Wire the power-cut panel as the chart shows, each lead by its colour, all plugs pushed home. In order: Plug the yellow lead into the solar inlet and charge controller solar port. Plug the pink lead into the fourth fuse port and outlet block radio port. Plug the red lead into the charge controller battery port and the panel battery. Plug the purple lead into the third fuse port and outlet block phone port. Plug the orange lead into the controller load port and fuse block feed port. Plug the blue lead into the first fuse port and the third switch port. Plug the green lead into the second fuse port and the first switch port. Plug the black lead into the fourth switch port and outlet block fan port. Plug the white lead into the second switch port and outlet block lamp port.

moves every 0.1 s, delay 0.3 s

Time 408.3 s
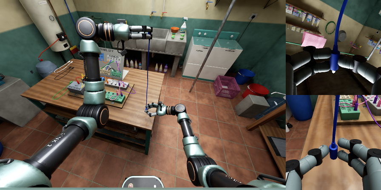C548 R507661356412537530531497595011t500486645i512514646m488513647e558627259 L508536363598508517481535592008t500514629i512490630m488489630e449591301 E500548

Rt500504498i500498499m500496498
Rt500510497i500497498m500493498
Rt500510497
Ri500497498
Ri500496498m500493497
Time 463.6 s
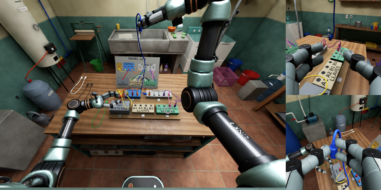C548 R499526359413541529534506594005t500488645i512509647m488510646e550574308 L459624352595504531531500405032t500525646i512476647m488476647e409623254 E500548

hold
hold
hold
hold
hold
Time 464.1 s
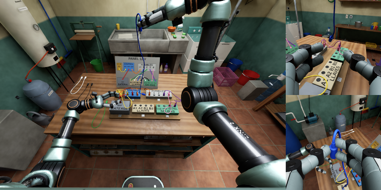C548 R499526359413541529534506594005t500488645i512509647m488510646e550574308 L459624352595504531531500405032t500525646i512476647m488476647e409623254 E500548

hold
hold
hold
hold
hold
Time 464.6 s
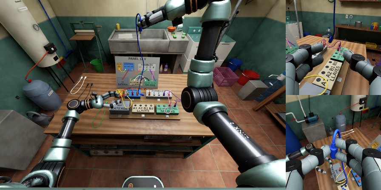C548 R499526359413541529534506594005t500488645i512509647m488510646e550574308 L459624352595504531531500405032t500525646i512476647m488476647e409623254 E500548

hold
hold
hold
hold
hold
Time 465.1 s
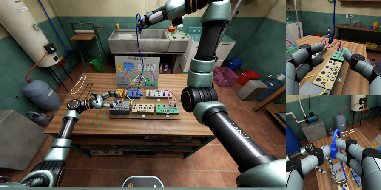C548 R499526359413541529534506594005t500488645i512509647m488510646e550574308 L459624352595504531531500405032t500525646i512476647m488476647e409623254 E500548

hold
hold
hold
hold
hold
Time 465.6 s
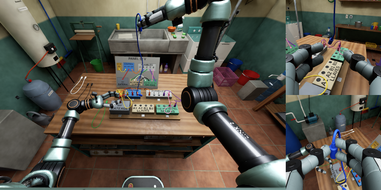C548 R499526359413541529534506594005t500488645i512509647m488510646e550574308 L459624352595504531531500405032t500525646i512476647m488476647e409623254 E500548

hold
hold
hold
hold
hold
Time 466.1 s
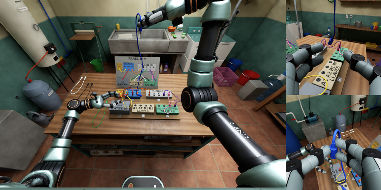C548 R499526359413541529534506594005t500488645i512509647m488510646e550574308 L459624352595504531531500405032t500525646i512476647m488476647e409623254 E500548

hold
hold
hold
R501499496 L499499498
R501499495 L496499497
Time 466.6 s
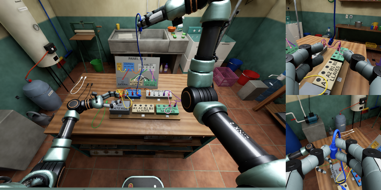C548 R499526359413541529534506594005t500488645i512509647m488510646e550574308 L459624352595504531531500405032t500525646i512476647m488476647e409623254 E500548

R501499493 L494499495
R500499492 L493499493
R500499491 L495499491
R501498491 L498499490
R502498491 L501498490
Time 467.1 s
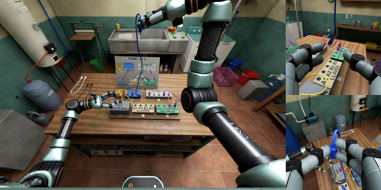C548 R499526358413541529534506594005t500488645i512509647m488510646e550574308 L458624352595504531531500405032t500525646i512476647m488476647e408623254 E500548

R502499492 L504499491
R501499492 L507499491
R501499492 L508499492
R501499493 L507499493
R501500494 L505499495
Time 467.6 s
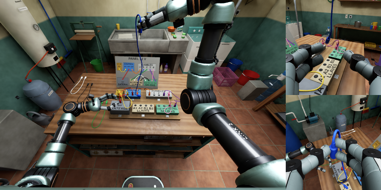C548 R499526354413541529534506594005t500488645i512509647m488510646e549576307 L457624347595504531531500405032t500525646i512476647m488476647e405623249 E500548

hold
R501499498
hold
hold
hold
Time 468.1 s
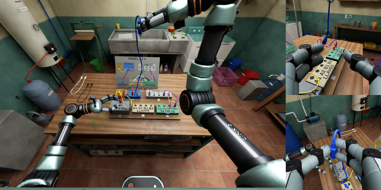C548 R499526352413541529534506594005t500488645i512509647m488510646e549577307 L459624345595504531531500405032t500525646i512476647m488476647e406624247 E500548

hold
hold
R502499499
hold
hold
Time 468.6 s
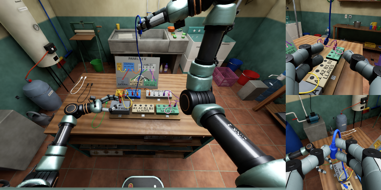C548 R499526352413541529534506594005t500488645i512509647m488510646e549577307 L459624345595504531531500405032t500525646i512476647m488476647e406624247 E500548

hold
hold
hold
hold
hold
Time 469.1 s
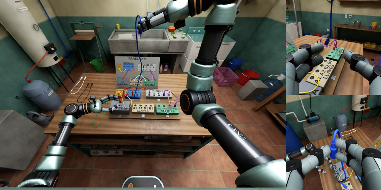C548 R499526352413541529534506594005t500488645i512509647m488510646e549577307 L459624345595504531531500405032t500525646i512476647m488476647e406624247 E500548

hold
hold
hold
hold
hold
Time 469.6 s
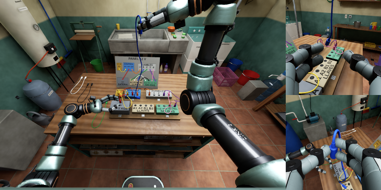C548 R499526352413541529534506594005t500488645i512509647m488510646e549577307 L459624345595504531531500405032t500525646i512476647m488476647e406624247 E500548

hold
hold
hold
hold
hold
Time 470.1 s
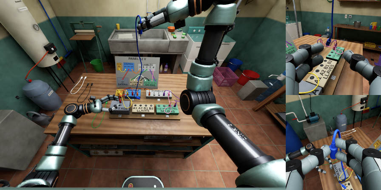C548 R499526352413541529534506594005t500488645i512509647m488510646e549577307 L459624345595504531531500405032t500525646i512476647m488476647e406624247 E500548

hold
hold
L511504503505497496500
L522511507509494491500
L533517510512490488500
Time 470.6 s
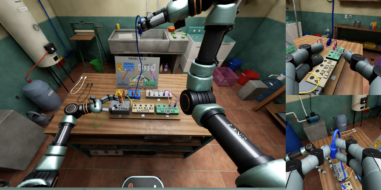C548 R499526352413541529534506594005t500488645i512509647m488510646e549577307 L459624345595504531531500405032t500525646i512476647m488476647e406624247 E500548

L539519512512486488500
L544517513510486490500
L544513514508488493500
L535506512505492496500
L524500509502496498500
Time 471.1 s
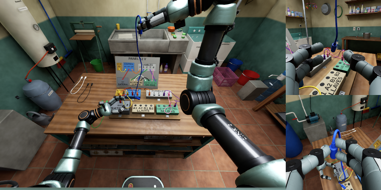C548 R499526352413541529534506594005t500488645i512509647m488510646e549577307 L473631350587481545547509412032t500525646i512476647m488476647e428631245 E500548

L512497505500498500500
hold
hold
hold
hold
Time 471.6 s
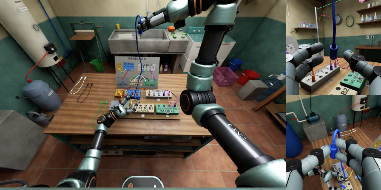C548 R499526352413541529534506594005t500488645i512509647m488510646e549577307 L487633356581473552556511418032t500525646i512476647m488476647e439631247 E500548

hold
hold
hold
hold
hold
